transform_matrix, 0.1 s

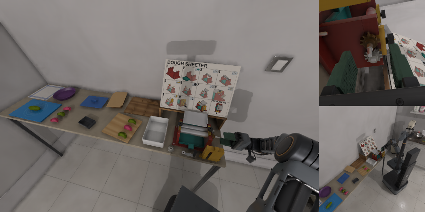R 482 97 99, -34 94 0, -1 0 100, 48. Base. Head 33 44. Camera 9 212 669, 60 39 -69, 55 -84 0
matrix: -0.940 -0.011 -0.340 0.482 -0.340 0.001 0.941 0.097 -0.010 1.000 -0.005 0.099; gripper: 0.048
base: 0.000 0.000 0.000
head: 0.580 0.766

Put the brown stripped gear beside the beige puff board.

matrix: -0.940 -0.003 -0.340 0.477 -0.340 0.005 0.940 0.108 -0.001 1.000 -0.006 0.097; gripper: 0.030
